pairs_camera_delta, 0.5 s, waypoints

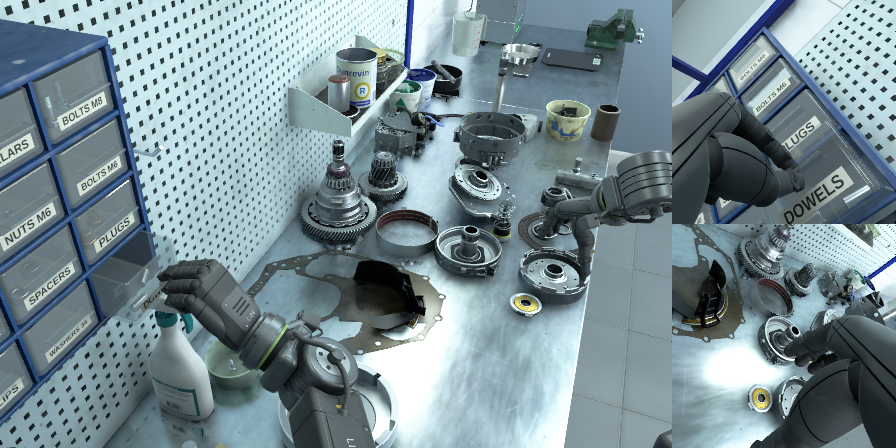R 358 41 981, 1 81 58, -37 -54 76, 81, tips 13 -10 103, 18 89 104, 3 90 105, -11 90 102, -24 88 86. L -190 64 704, -91 -8 42, 17 84 52, 0, tips 13 -34 105, 14 -44 105, 6 -38 52, -9 -35 47, -18 -35 43. Camera 909, 0 -81 -59

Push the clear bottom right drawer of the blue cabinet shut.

R: position x=+0 y=+0 z=+0 | L: position x=-32 y=-8 z=+11 thumb thumb_x=+4 thumb_y=-29 thumb_z=-16 index index_x=+5 index_y=+25 index_z=-15 middle middle_x=+0 middle_y=+0 middle_z=+0 ring ring_x=+0 ring_y=-1 ring_z=-1 little little_x=+0 little_y=+0 little_z=+1
